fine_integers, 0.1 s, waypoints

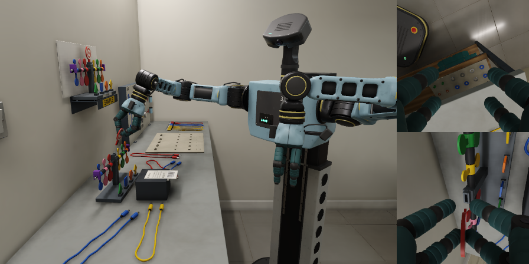R 563 -381 220, 48 -10 -87, -59 71 -40, 14, tips 19 -15 131, 19 15 131, -19 8 130, -19 -7 130. L 425 240 200, 6 3 -100, 90 43 7, 50, tips 19 33 131, 19 -33 131, -19 -33 131, -19 33 131. Base. Camera 1007 581 470, -63 -74 -24, -76 65 0
56335,-38114,21967,-9939,24994,-3814,1367,1879,-1508,13098,1857,1479,13084,-1857,804,13032,-1857,-651,13046,42474,24005,20000,16609,26215,910,4997,1857,3321,13106,1857,-3295,13120,-1857,-3267,13123,-1857,3281,13113,0,0,0

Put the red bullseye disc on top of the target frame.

56446,-38290,21577,-9938,24990,-3823,1402,1877,-1472,13064,1857,1558,13065,-1857,-954,12098,-1857,1115,12072,42399,23907,20104,16606,26209,900,5062,1857,3340,13108,1857,-3354,13123,-1857,-3300,13126,-1857,3341,13116,-29,-28,-3
